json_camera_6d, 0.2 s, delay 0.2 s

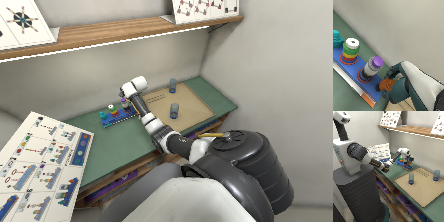R -223 -73 784, -1 63 78, -65 -60 48, 27, tips 15 24 124, 24 65 126, 6 68 125, -10 43 56, -22 42 51. Base. Head -38 50. Camera 669, 1 -63 -77
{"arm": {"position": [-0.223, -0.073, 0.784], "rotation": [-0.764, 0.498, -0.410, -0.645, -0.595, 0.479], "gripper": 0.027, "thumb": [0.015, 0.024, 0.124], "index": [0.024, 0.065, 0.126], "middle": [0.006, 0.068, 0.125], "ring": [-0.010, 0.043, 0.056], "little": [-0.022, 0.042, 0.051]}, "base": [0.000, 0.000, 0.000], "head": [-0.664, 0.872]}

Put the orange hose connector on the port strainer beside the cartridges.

{"arm": {"position": [-0.224, -0.058, 0.803], "rotation": [-0.764, 0.498, -0.410, -0.645, -0.595, 0.479], "gripper": 0.013, "thumb": [0.016, 0.035, 0.122], "index": [0.023, 0.060, 0.124], "middle": [0.006, 0.064, 0.124], "ring": [-0.010, 0.043, 0.055], "little": [-0.021, 0.041, 0.052]}, "base": [0.000, 0.000, -0.001], "head": [-0.664, 0.872]}
